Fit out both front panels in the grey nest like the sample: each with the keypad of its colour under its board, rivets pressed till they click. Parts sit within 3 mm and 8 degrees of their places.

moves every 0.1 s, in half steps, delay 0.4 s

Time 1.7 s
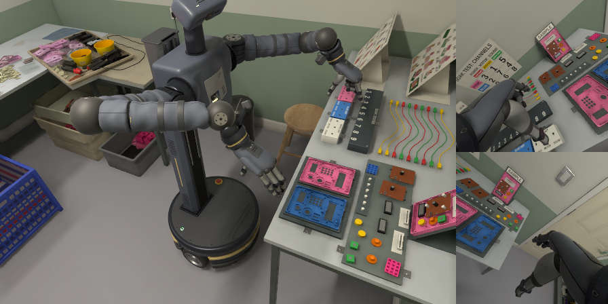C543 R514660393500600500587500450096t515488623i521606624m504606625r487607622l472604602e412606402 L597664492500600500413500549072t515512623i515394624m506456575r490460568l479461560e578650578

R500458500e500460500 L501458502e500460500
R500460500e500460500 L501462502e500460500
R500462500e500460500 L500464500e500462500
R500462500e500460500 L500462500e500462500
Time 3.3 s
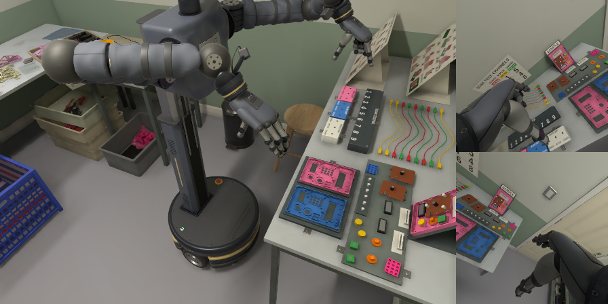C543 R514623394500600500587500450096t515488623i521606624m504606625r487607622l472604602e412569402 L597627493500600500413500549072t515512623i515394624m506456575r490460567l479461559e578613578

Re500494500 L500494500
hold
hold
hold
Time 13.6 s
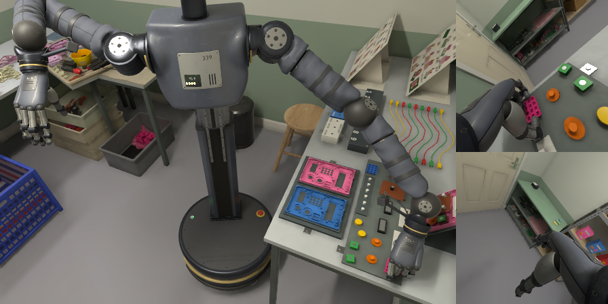C543 R382617409500600500502500400096t515488623i521606624m504606625r487607622l472604602e347572506 L609730363500600500553500585028t516482607i516424608m506456572r490460564l479461558e591644441

L486472558502468499500
L481484570501464502500
L477494571501464502500
L480500560501470502500
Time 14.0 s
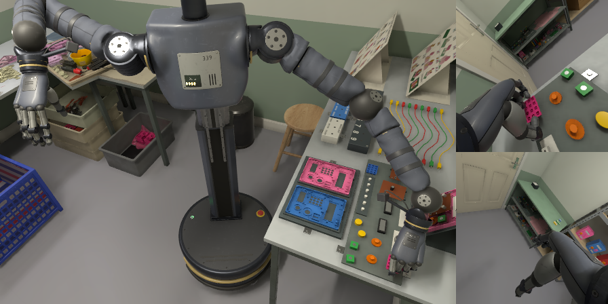C543 R382617409500600500502500400096t515488623i521606624m504606625r487607622l472604602e347572506 L608723364501600500548499588027t516482607i516424608m506456571r490460563l479461557e601636452

L484500544501478504500
L489500539503480503500
L488500537502480501500
L487500535501482502500
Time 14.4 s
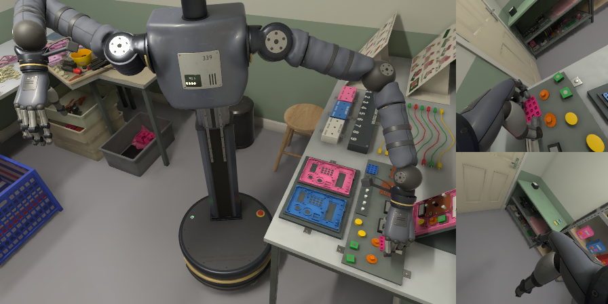C543 R382617409500600500502500400096t515488623i521606624m504606625r487607622l472604602e347572506 L605721380501600502523498597027t516482607i516424608m506456571r490460563l479461557e609623465

L487500535501482502500
L489500534502482499500
L491500534502482499500
L490500538500480500500
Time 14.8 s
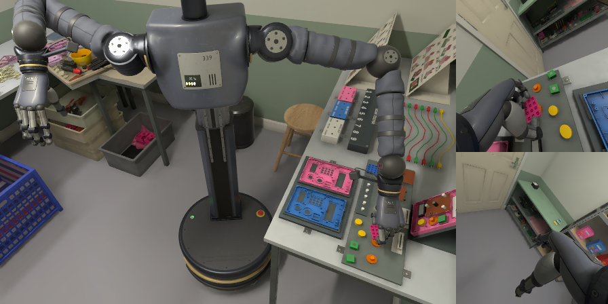C543 R382617409500600500502500400096t515488623i521606624m504606625r487607622l472604602e347572506 L602721388499600502509498600027t516482607i516424608m506456571r490460563l479461557e610617469

L489500549502476499500
L487500556502472501500
L483500563501468502500
L481498570500464500500
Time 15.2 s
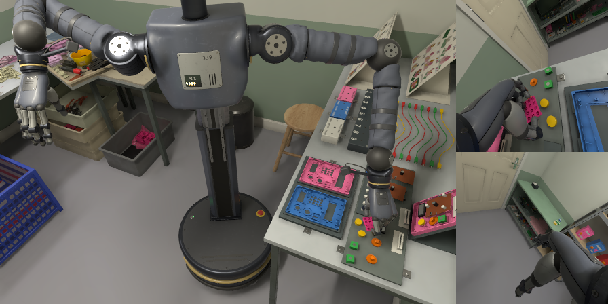C543 R382617409500600500502500400096t515488623i521606624m504606625r487607622l472604602e347572506 L600721396499600503495497600027t516482607i516424608m506456571r490460563l479461557e611614473

L480498573502462499500
L480500575502460501500
L480500575501462502500
L480500575502462501500
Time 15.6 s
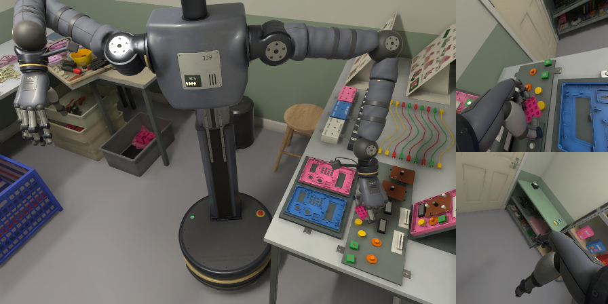C543 R382617409500600500502500400096t515488623i521606624m504606625r487607622l472604602e347572506 L597721409498600504474496596027t516482607i516424608m506456571r490460563l479461557e612607476

L479502577502462501500
L479502577502462501500
L481500577502462501500
L481500577502462501500
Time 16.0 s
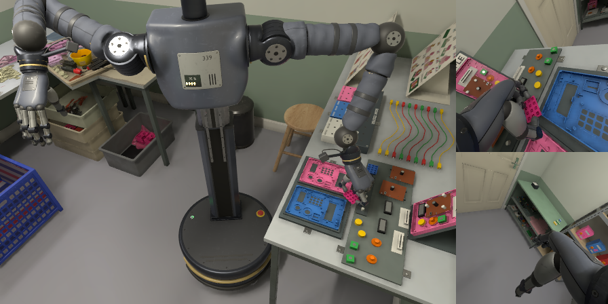C543 R382617409500600500502500400096t515488623i521606624m504606625r487607622l472604602e347572506 L592720425496600503448495585027t516482607i516424608m506456571r490460563l479461557e612604476

L480502575502462499500
L480504575504464499500
L481514570502474501500
L481524564502484501500
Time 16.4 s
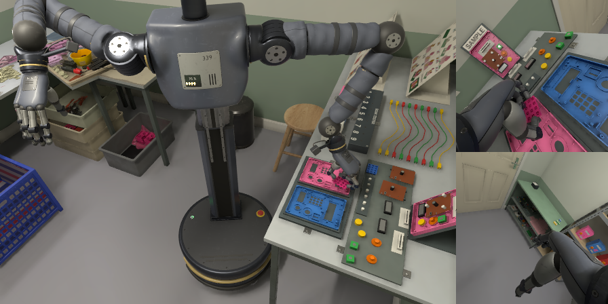C543 R382617409500600500502500400096t515488623i521606624m504606625r487607622l472604602e347572506 L588720442494600503425494566027t516482607i516424608m506456571r490460563l479461557e612605476

L491524540
L498518515
L499510502
hold
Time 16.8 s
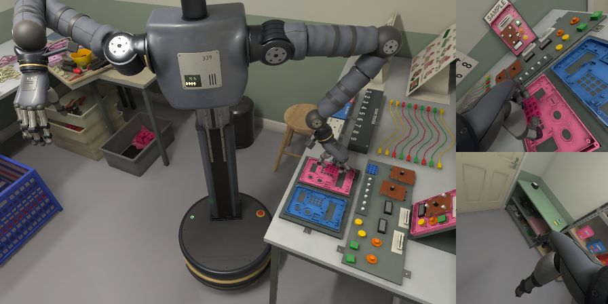C543 R382617409500600500502500400096t515488623i521606624m504606625r487607622l472604602e347572506 L584722456493600503413493548027t516482607i516424608m506456571r490460563l479461557e612609478

L499500498500498500500
hold
L500500500500500500500
hold
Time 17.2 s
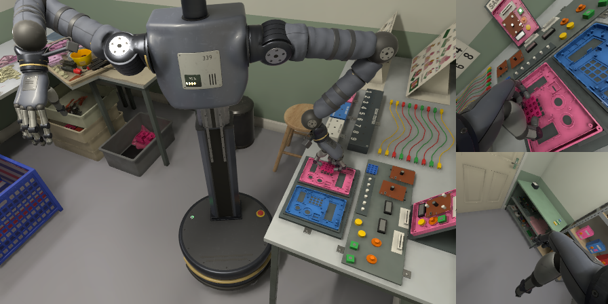C543 R382617409500600500502500400096t515488623i521606624m504606625r487607622l472604602e347572506 L583726462493600503411492546027t516482607i516424608m506456571r490460563l479461557e611613480

hold
L500502500502500499500
L500506500503500497500
L500512500507500496500
L501516502507500496500
